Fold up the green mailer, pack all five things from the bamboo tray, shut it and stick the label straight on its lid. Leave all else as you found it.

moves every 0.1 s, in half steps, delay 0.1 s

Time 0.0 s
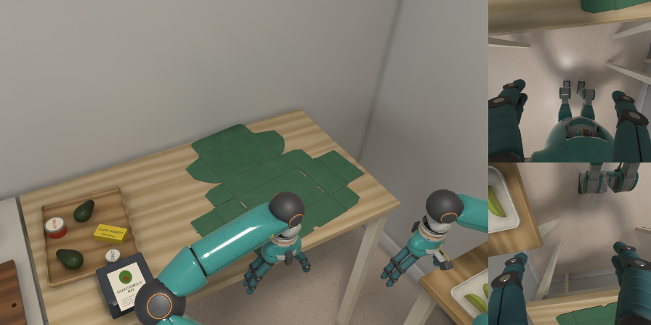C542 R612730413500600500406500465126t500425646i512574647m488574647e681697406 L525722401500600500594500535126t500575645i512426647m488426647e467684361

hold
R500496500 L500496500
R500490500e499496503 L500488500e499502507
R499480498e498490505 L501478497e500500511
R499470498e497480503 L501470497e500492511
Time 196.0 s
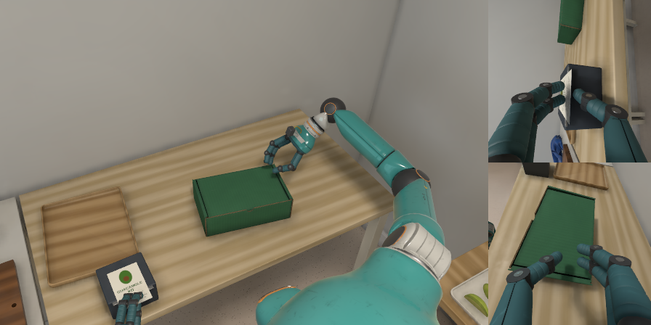C542 R528720497432571479452479585021t500480645i512519647m488519647e612696452 L444736391502519598510598481010t500513645i512485647m488487647e443718260

Lt500496500i500506500m500505500
Lt500495500i500506500m500501500
Lt500499500i500501499m500502499
Lt500497498i500503498m500504498
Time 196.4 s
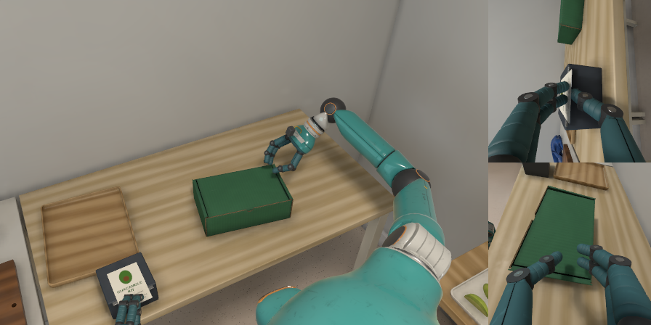C542 R528720497432571479452479585021t500480645i512519647m488519647e612696452 L444736391502518598510598481000t500508646i512492647m488490647e443718259

Lt500493496i500506497m500508497
Lt500491495i500507497m500509496
hold
Lt500491496i500507497m500509496
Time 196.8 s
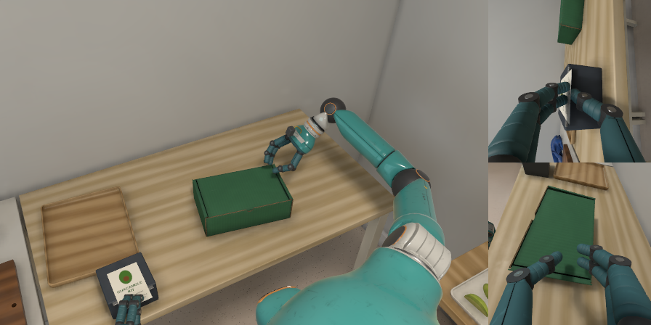C542 R528720497432571479452479585021t500480645i512519647m488519647e612696452 L444736391502518598510598482000t500507645i512493646m488491647e443718260

L503496497497500497500
L505490491494500496500
L509482485494500496500
L514474477i500507497m500508497
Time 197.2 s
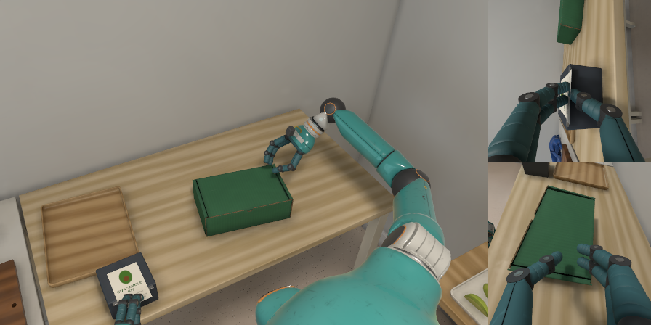C542 R528720498432571479452479585021t500480645i512519647m488519647e612696452 L444735391502521598512597479000t500507645i512494646m488492646e442717259

L515466469
L516462482503500501500
L520456511503502501500
L526450539500506500500
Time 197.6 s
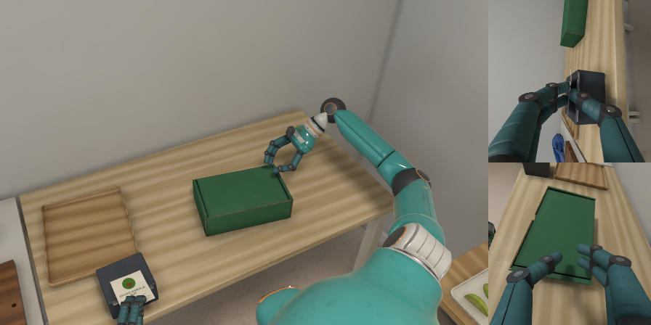C542 R528720497432570479452479585021t500480645i512519647m488519647e612696452 L447728386502521598512597479000t500506645i512494646m488493646e443714255

L534446559500508500500e464512568
L544448571500508500500e468522588
L549458577500508500500e478532601
L551470583500508500500e488536608
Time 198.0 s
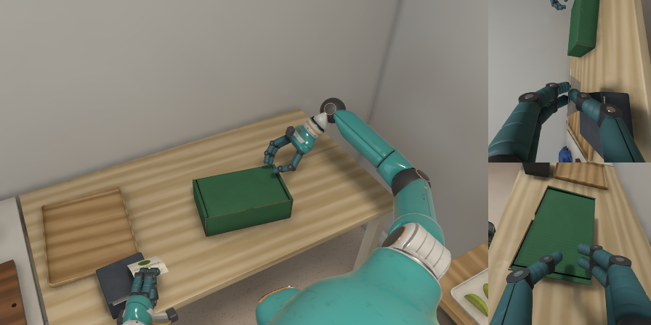C542 R528720497432571479452479585021t500480645i512519647m488519647e612696452 L455717399507521598511597478000t500506645i512494646m488493646e437717268

L552486586500508500500e497536610
L552490586500508500500
L552494586500508500500
L554496585500508500500
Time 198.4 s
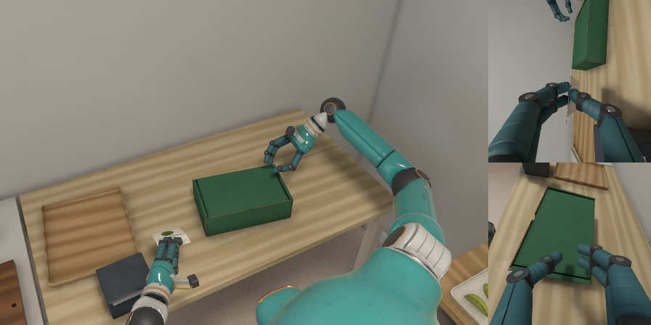C542 R528720497432571479452479585021t500480645i512519647m488519647e612696452 L468714420513521597510597478000t500506645i512494646m488493646e437726297

L554496585500508500500
L554494584500508500500
L552494584500508500500
L552494584500508500500
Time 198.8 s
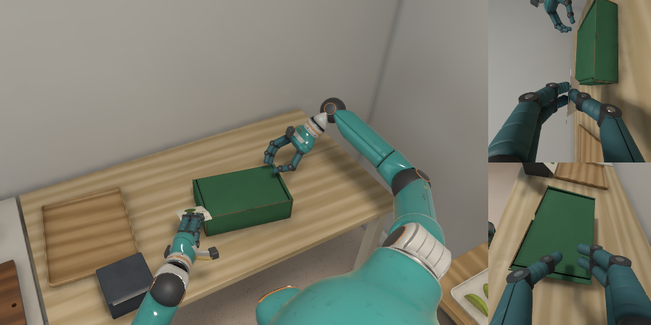C542 R528720497432571479452479585021t500480645i512519647m488519647e612696452 L478713436518521596508597477000t500506645i512494646m488493646e441728313

L552494584500508500500
L554496584496506500500
L552498580489502496500
L551498578482500495500
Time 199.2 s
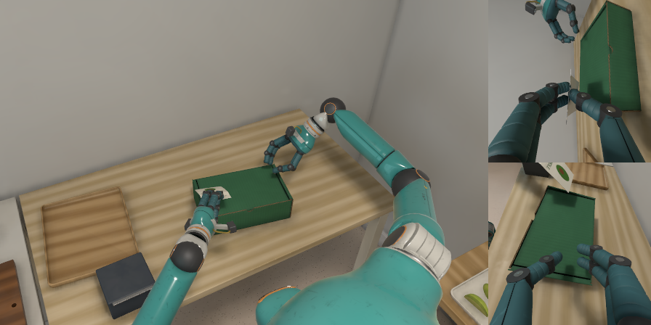C542 R528720497432571479452479585021t500480645i512519647m488519647e612696452 L491712456523524594508596474000t500506645i512494646m488493646e449724338

L549498579481500495500
L547496578481500495500e535448585
L544500571482500495500
L539498560485500496500
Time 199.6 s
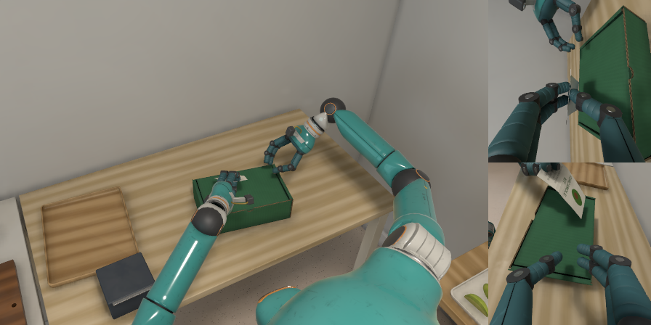C542 R528720497432571479452479585021t500480645i512519647m488519647e612696452 L500712471524534591511592462000t500506645i512494646m488493646e455716352

L531498546489500496500
L520498531492500497500
L508500514
Li500508497m500506498
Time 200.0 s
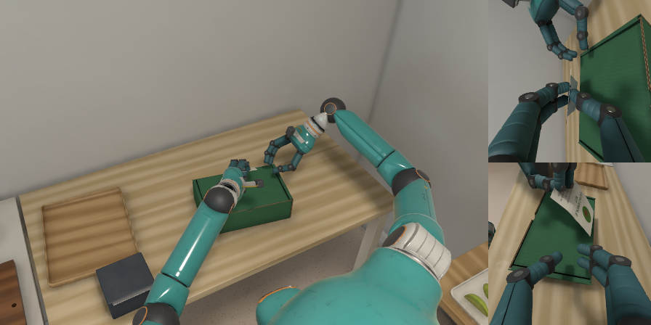C542 R528720497432571479452479585021t500480645i512519647m488519647e612696452 L506712480525541588514588455000t500506645i512494646m488493646e462709362

hold
L500500500
L500506500498498496500
L501518497495494489500
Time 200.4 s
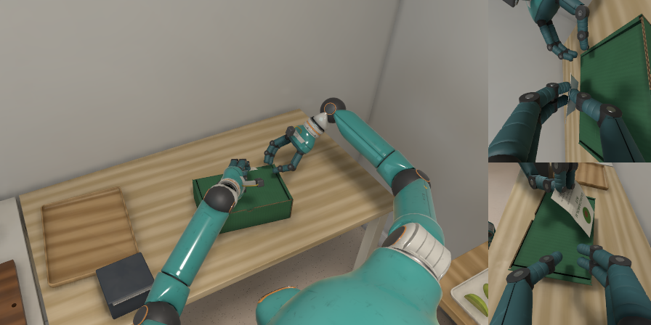C542 R528720497432571479452479585021t500480645i512519647m488519647e612696452 L505712480525541588514588455000t500506645i512494646m488493646e462708363

L501532493492492486500
L503538488489496490500
L504538485488498492500
L504540483487500495500
